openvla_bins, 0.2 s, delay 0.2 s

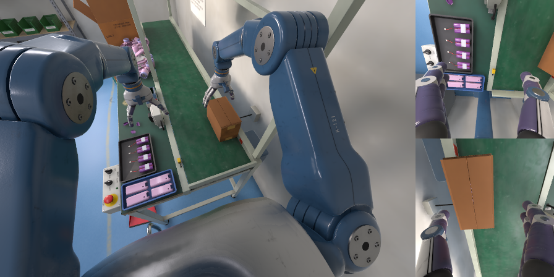R 57 -190 733, -1 55 83, -95 26 -18, 126, tips 0 -74 146, 12 74 146, -12 74 147. L -247 -91 617, 1 57 82, 92 -32 21, 126, tips 0 75 145, 12 -74 147, -12 -74 147. Camera 1474, 1 -56 -83

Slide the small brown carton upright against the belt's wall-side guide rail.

done
